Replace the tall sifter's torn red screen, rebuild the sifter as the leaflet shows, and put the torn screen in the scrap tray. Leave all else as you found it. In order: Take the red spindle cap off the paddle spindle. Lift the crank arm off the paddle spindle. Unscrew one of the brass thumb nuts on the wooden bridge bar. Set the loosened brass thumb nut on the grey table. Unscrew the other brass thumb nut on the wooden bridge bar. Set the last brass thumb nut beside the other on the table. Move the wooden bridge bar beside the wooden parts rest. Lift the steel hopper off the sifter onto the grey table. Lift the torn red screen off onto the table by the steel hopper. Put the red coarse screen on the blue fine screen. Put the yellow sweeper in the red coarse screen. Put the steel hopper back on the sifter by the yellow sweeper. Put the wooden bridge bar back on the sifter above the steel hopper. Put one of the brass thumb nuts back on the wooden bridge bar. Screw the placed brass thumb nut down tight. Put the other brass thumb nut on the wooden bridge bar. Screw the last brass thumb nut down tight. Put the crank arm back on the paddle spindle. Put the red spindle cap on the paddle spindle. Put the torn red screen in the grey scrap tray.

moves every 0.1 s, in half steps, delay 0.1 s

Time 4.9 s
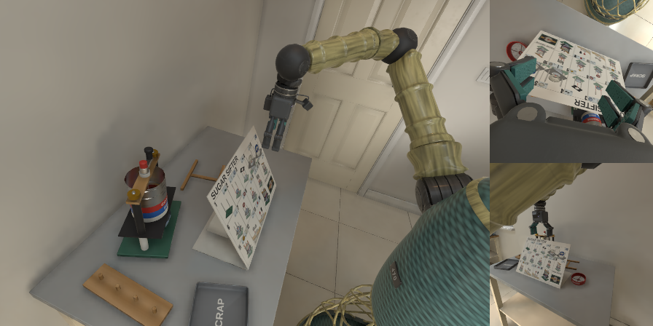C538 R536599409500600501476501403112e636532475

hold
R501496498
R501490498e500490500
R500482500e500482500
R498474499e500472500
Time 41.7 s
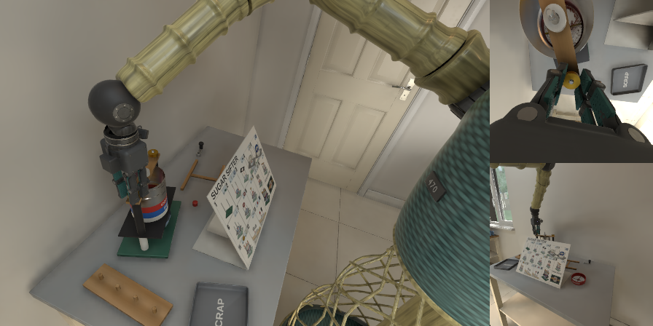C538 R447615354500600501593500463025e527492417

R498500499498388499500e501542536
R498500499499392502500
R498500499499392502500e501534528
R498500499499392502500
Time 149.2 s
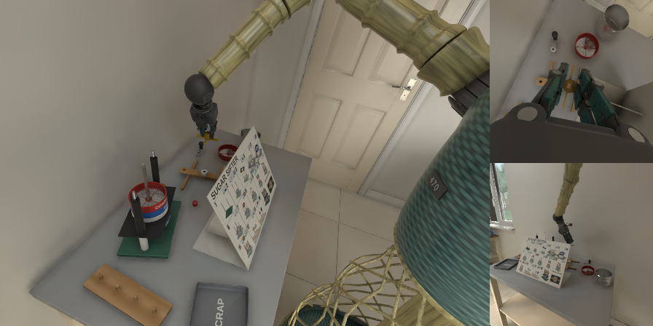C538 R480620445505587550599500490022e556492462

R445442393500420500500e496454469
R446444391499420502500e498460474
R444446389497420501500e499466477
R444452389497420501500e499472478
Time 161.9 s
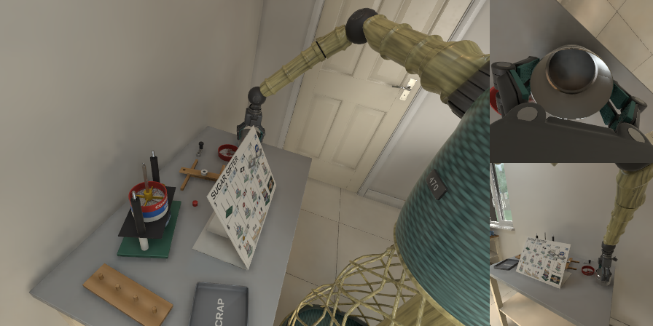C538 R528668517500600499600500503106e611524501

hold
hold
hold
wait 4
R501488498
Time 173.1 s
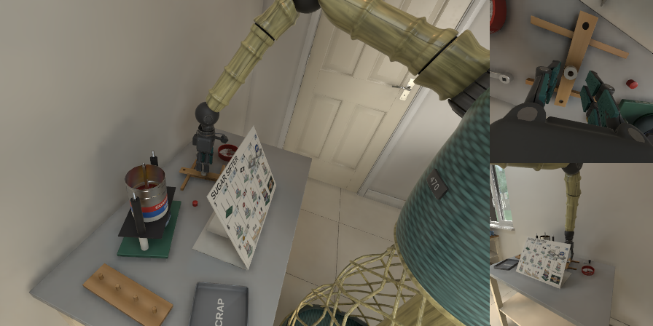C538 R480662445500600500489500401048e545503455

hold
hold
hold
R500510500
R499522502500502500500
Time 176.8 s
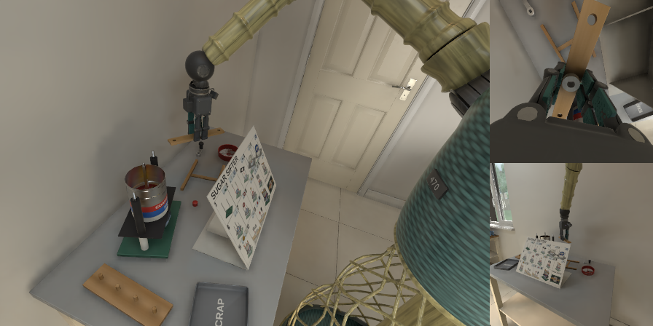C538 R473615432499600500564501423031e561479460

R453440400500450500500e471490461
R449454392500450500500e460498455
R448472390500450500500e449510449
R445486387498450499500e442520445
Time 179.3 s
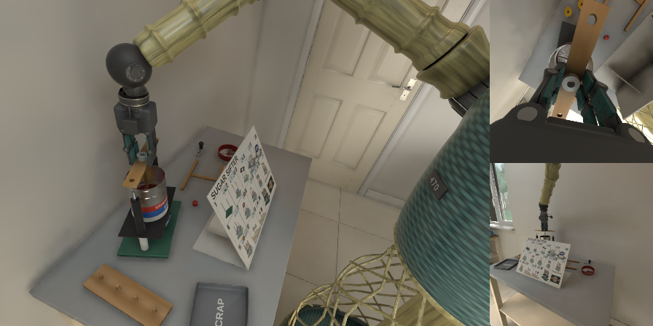C538 R447605376500600500600500504031e536487432

R500510500
R502510501
R500510500
R500510500e498512506
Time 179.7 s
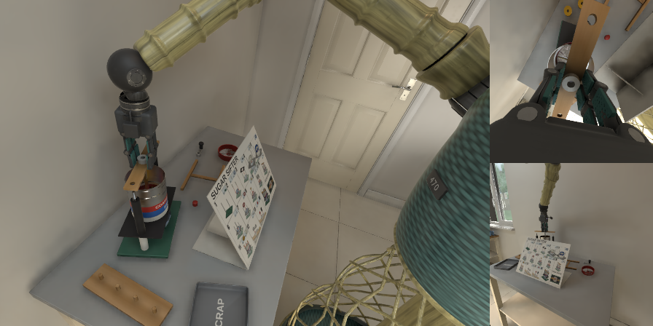C538 R447607376500600500600500504031e535488432

R500510500
R500510500
R501512498
R501512498
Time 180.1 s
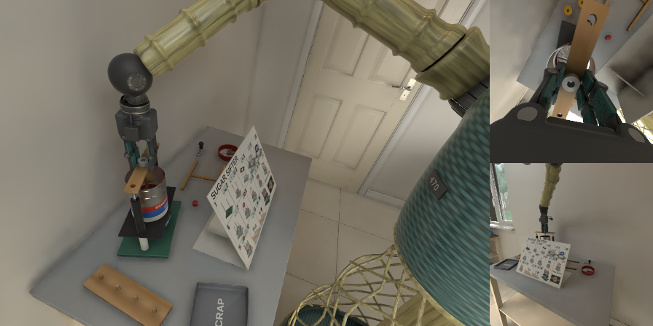C538 R447610377500600500600500504031e535490432

R503510499
R503508499
R501510498
R500512500
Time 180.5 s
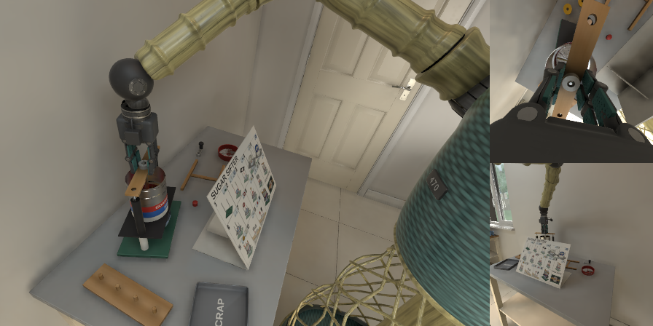C538 R447612376500600500600500504031e534491432

R500510500
R500510500
R501510498
R501510498
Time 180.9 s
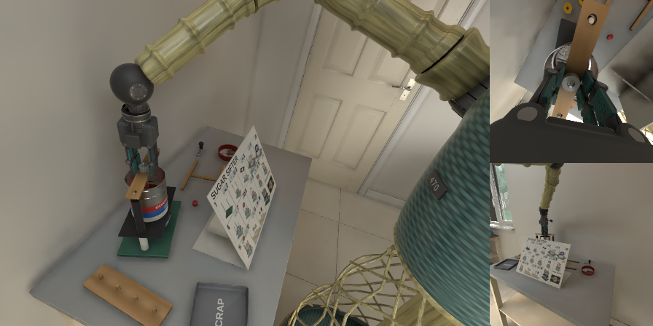C538 R447615376500600500600500504031e533492432

R501510498
R501510498
R501510498
R500510500
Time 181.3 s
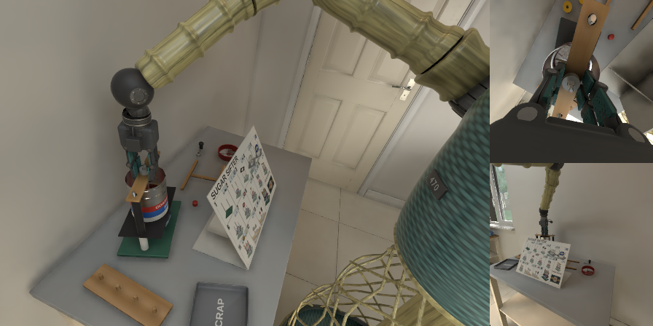C538 R447617376500600500600500504031e533494431

R502514501
R502510501
hold
R500500500
hold
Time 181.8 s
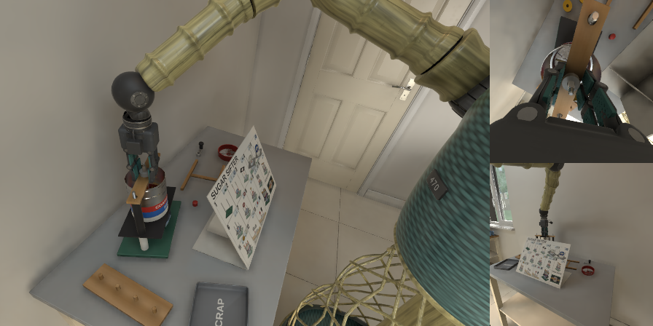C538 R447619376500600500600500504031e532495431

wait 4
R502500501500500500517
hold
hold
R500498500
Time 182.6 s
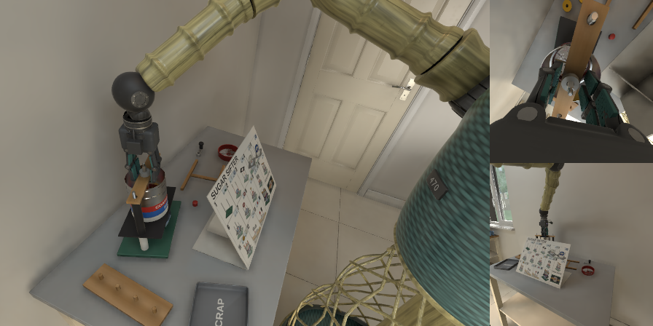C538 R447619376500600500600500504049e532495431

hold
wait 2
R500490500
R500476500
R500456500500502500500
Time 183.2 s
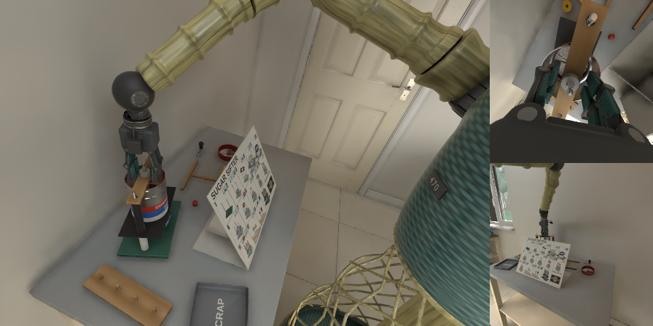C538 R447618376500600500600500504049e532494431

R500442506500506500494
R497436528500514500500
R494442555500520500500e528474530
R490458587501526498500e532488544
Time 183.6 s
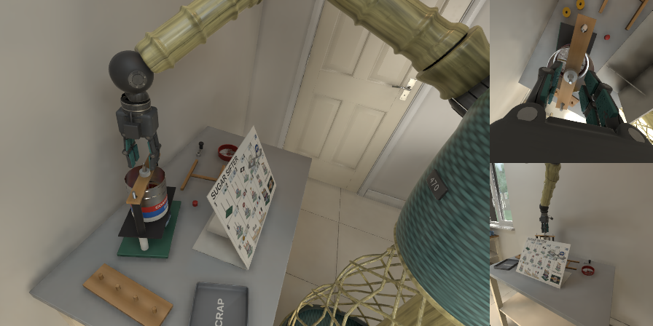C538 R447607379500600500600500499043e536487432

R486480611501528498500
R484508619500530500500
R485532615500532500500
R485560601500532500500e503546535
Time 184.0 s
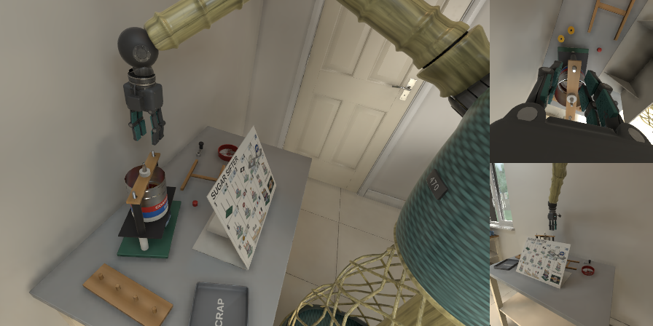C538 R444602401500600500598500479043e542486442

R489584585500530500500
R492606561500530500500
R495616534502532501500
R497622509502532501500e469570485
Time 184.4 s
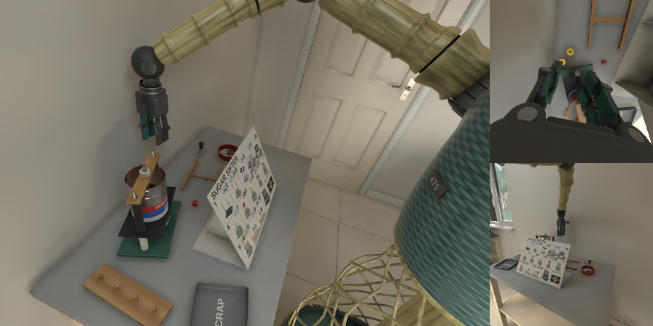C538 R441619420501600499590499457043e541498447

R500624500502530501500e470574484
R501622496502530501500e469576479
R499614497501528503500e472570476
R501600498501524503500
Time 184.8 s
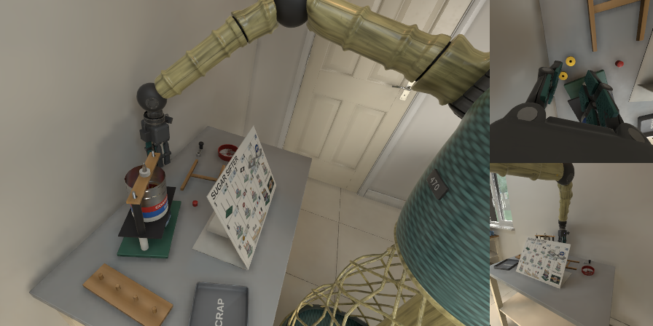C538 R441645421501600500577499437043e534514444

R499576496499518502500
R501550496499512502500
R501530496501508503500
R501514498
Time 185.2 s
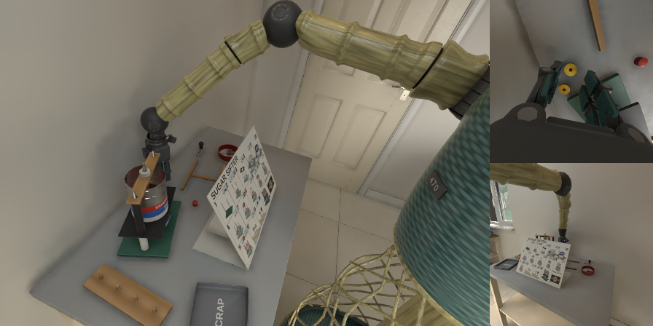C538 R441663421500600500568499426043e530525440

hold
R501500498500500500500
hold
hold
R500510500
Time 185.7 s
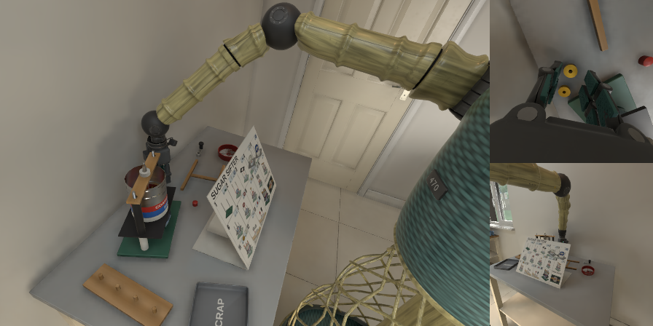C538 R441664421500600500566500425043e530526439

R499522502
R499538502
R497544503
R502540501
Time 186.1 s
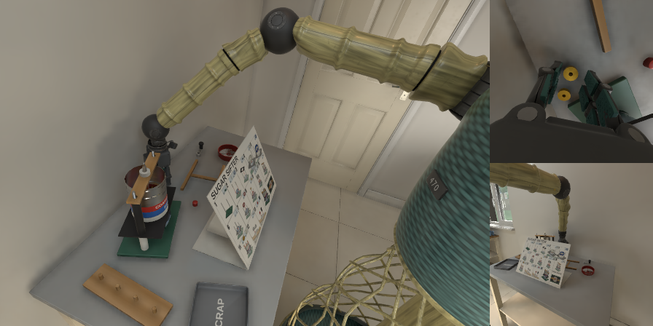C538 R441669422500600500566500425043e529530438

R500526500
R501512498
R501504498
hold
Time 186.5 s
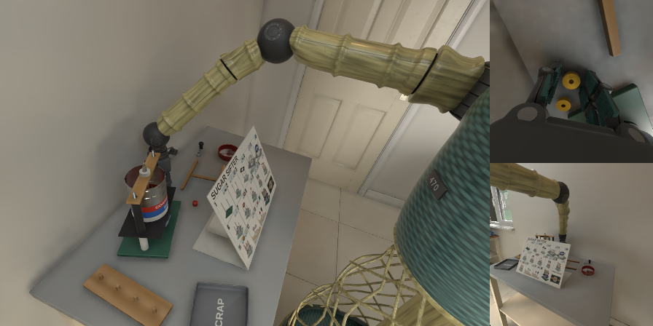C538 R441676422500600500566500425043e528535437

R500500500500500500479
hold
hold
hold
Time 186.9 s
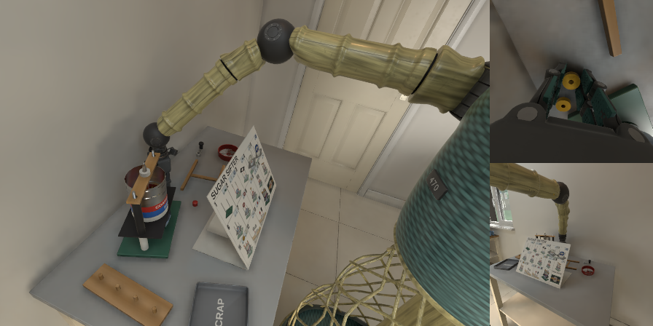C538 R441676422500600500566500425025e528536437

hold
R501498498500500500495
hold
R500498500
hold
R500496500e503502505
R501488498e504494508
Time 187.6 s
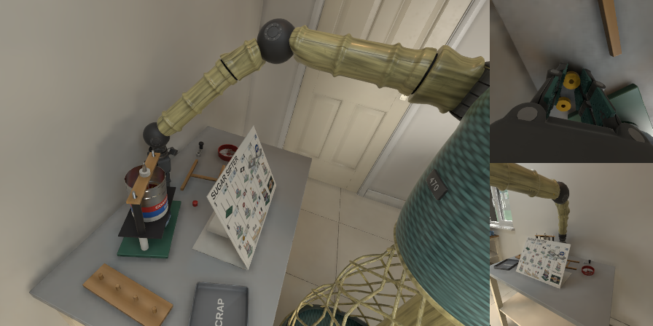C538 R441676422500600500566500425025e528535437

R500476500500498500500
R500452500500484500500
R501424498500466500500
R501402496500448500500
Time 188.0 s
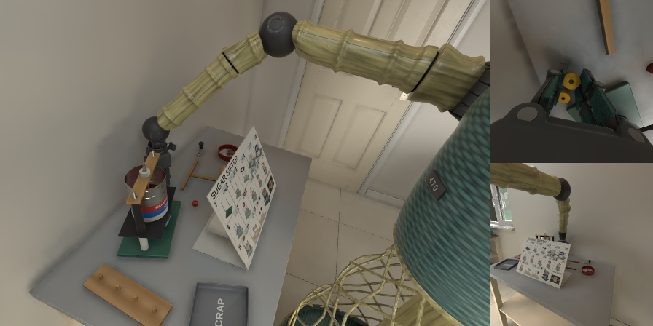C538 R441668422500600500572500431026e529531439

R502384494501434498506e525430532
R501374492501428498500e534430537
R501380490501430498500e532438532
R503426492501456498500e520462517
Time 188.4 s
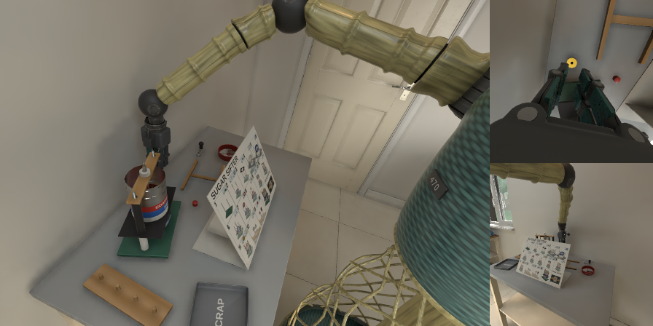C538 R441643420499600500596501473022e535516445

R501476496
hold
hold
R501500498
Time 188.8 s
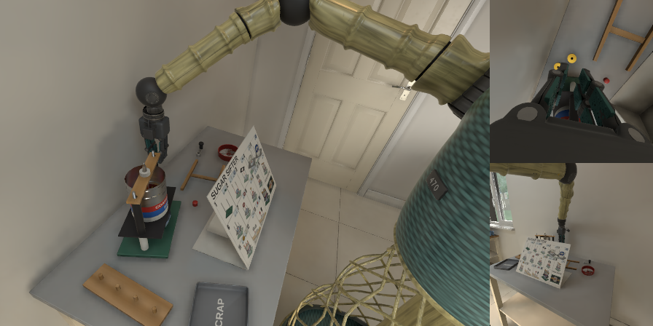C538 R441637420500600500599500485022e537511447

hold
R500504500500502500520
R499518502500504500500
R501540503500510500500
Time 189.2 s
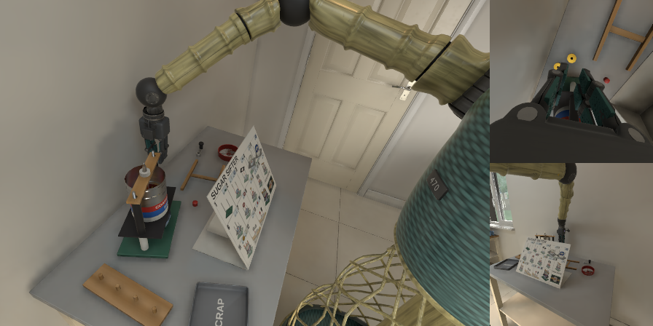C538 R441638420500600500599500484029e537511447

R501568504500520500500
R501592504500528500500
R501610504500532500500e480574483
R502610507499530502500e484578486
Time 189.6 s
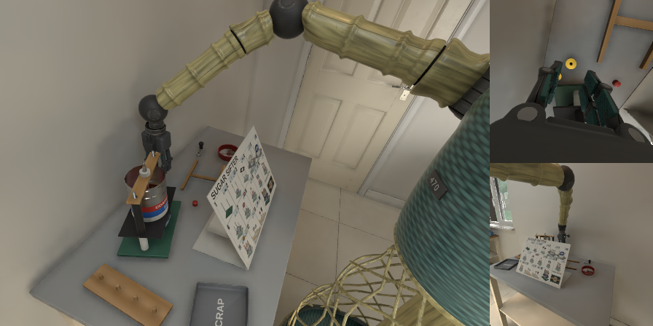C538 R441654421501600500595499469042e534519444

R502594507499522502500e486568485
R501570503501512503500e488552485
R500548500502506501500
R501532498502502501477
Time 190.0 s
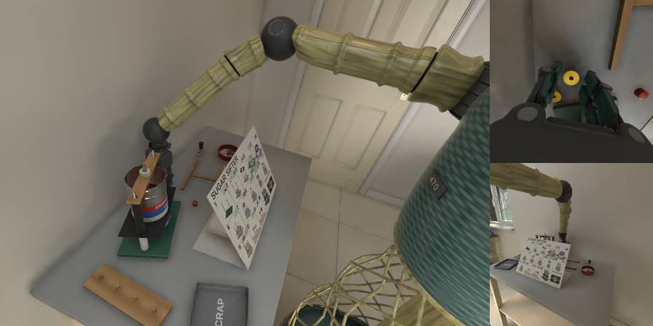C538 R442673422500600500590500456042e531534441

R500512500
hold
hold
R501500498
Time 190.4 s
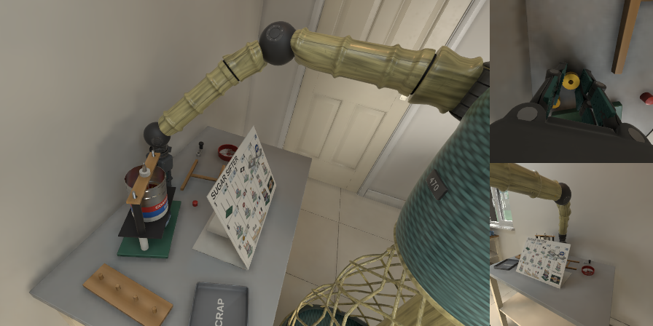C538 R442675422500600500589500455027e530537440

hold
R501500498500500500490
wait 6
R499500497
hold
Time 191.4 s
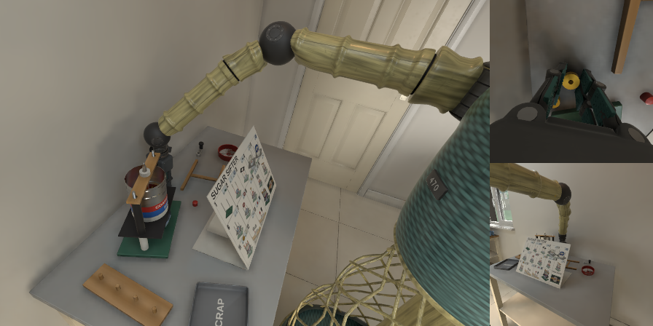C538 R442675422500600501589500455027e530537440

hold
hold
R501490498
R501476498
R500452500
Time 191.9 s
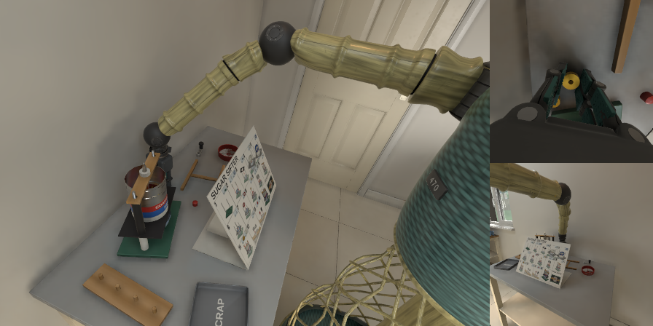C538 R442675422500600500589500455027e530537440

R500430500
R500404500498498499500e516430520
R500386500498492499500e523424527
R500374500501466498500e532424532
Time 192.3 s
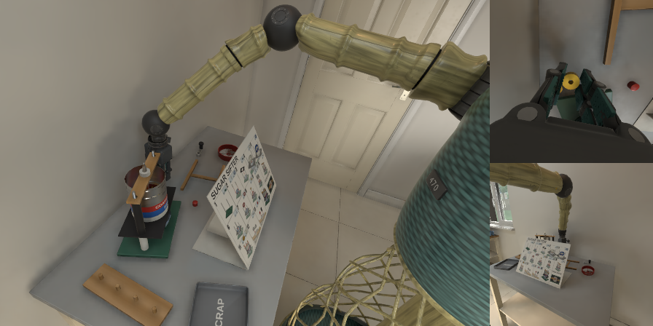C538 R442661422500600500590501456027e532525443

R501372498501438498500
R499370496501426498500
R500368487501422498500
R505376472501422498500e528444518
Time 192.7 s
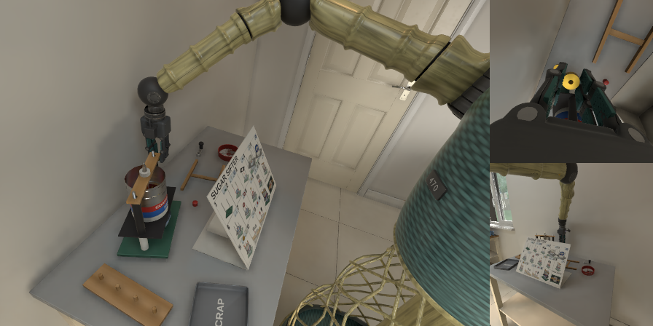C538 R441634421499600500600501492027e539509449

R505380453500422500500e525448513
R507398429500424500500e511458497
R508414406501424498500e501464484
R509438389501424498500e490476473
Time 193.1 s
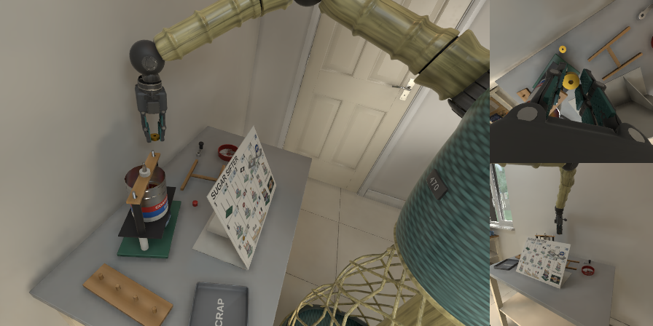C538 R443609412499600500588501548027e544497451

R511458379501424498500e482486466
R514478376500424500500
R513490372498424499500
R512498375498426499500e467510453
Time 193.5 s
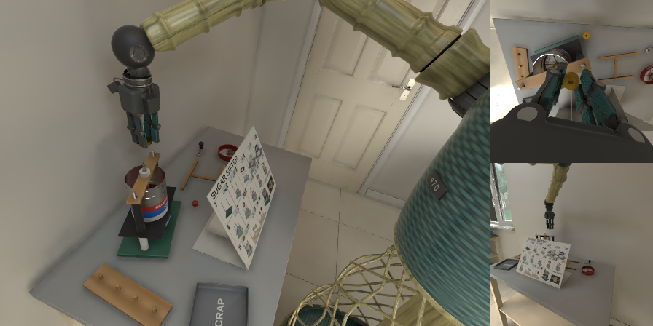C538 R445599387500600501548499588027e540493444

R512502382500432500500e467514453
R510504400500442500500e472514459
R508502420500454500500e478510465
R507500448498468499500
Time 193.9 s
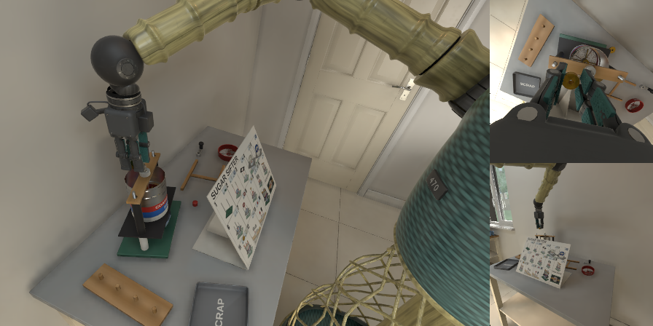C538 R447599362500600501499499600027e533495434

R504500470498480499500
R501498485
hold
R500498500
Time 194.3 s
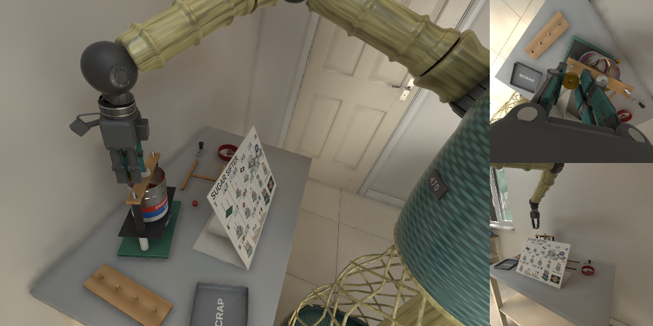C538 R448599354500600500482500598027e531497430

hold
hold
hold
R498508499500494500500
R498518499500486500500
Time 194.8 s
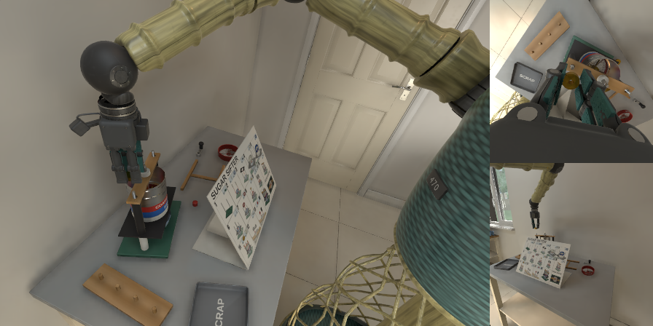C538 R448599354500600500482500598027e531496430

R496534501502478501500
R494544500501474503500
R496540499500482500500
R498526499500492500500e495524503
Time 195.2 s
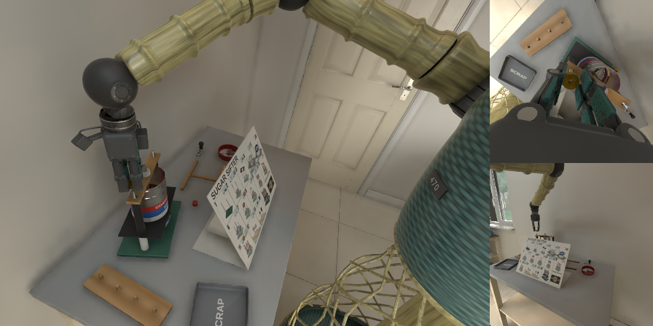C538 R447607354500600500466500594027e529501429

R500512500e499514504
hold
R501498498
hold
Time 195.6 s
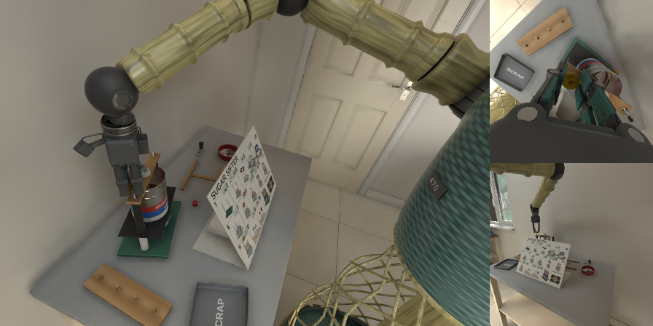C538 R447609354500600500464500593027e528504429

hold
hold
R500502500
R500506500
R500510500
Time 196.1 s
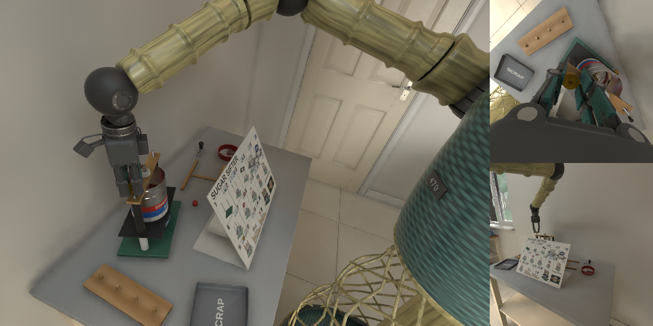C538 R447610354500600500464500593027e528504429

R500510500
R500510500
R501510498
R501510498
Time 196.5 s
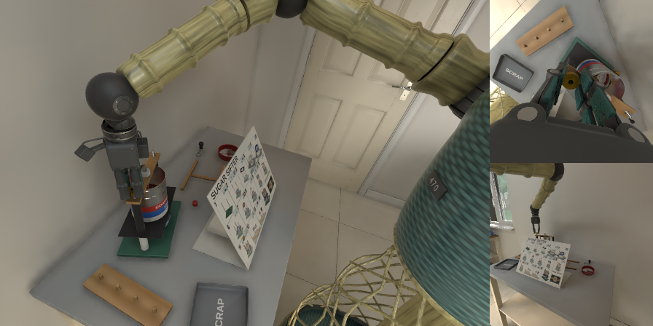C538 R447612354500600500464500593027e528505429

R500510500
R499508502
hold
R500502500
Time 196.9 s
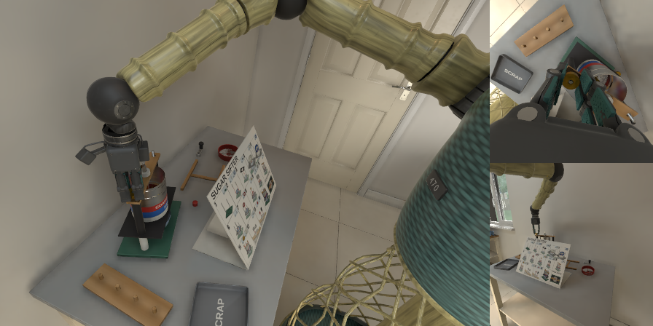C538 R447614354500600500464500593027e527506428

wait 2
R500502500498544499500
R501502498498588499500
R501502498500604500500
R501502498500606500500
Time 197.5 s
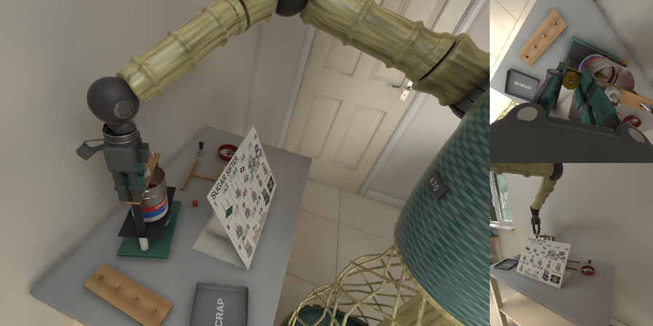C538 R447614354500600500495500600027e527503427

R501502498500608500500
R501502498500610500500e499468472
R499502496500610500500
R499502496498608499500
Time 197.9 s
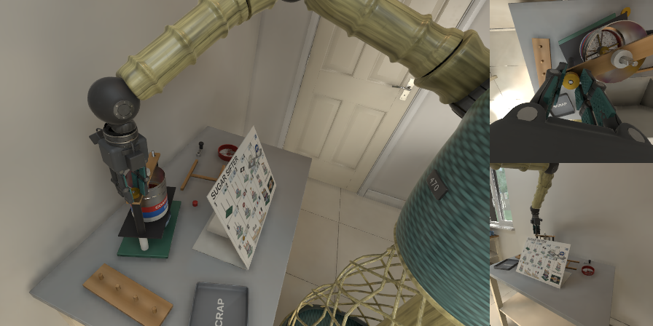C538 R447614354500600500569500572027e527495421

R499502496500608500500e501468466
R497502495500610500500
R497502495500610500500
R497502495500612500500e499464451
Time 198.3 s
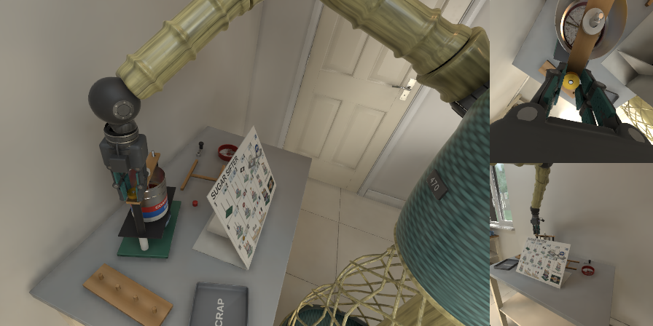C538 R447614354500600500600500509027e527488414

R497502495500614500500
R496502494500614500500
R495502496500614500500e503468442
R495502496500614500500
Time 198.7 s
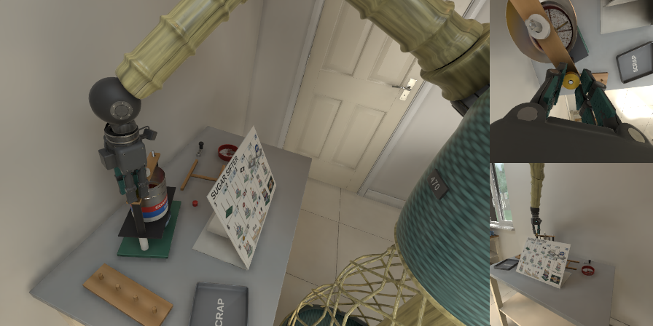C538 R448614354500600500573500431027e527480402

R495502496500614500500
R495502496500614500500e504474432
R496502499500614500500
R496502499500614500500
